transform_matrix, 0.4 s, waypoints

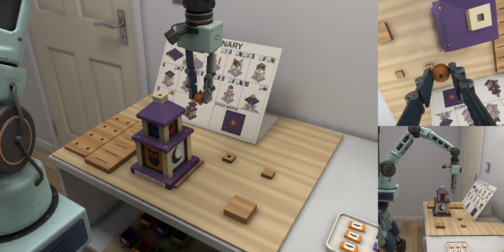R 533 -52 1038, 1 0 -100, 0 100 0, 32. Base. Camera -156 -507 1447, 69 50 -53, 57 -82 -3
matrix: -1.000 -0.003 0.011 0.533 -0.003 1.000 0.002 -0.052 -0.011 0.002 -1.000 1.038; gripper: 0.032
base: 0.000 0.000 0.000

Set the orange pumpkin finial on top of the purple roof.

matrix: -1.000 -0.004 -0.001 0.479 -0.004 1.000 0.003 0.004 0.001 0.003 -1.000 1.099; gripper: 0.023
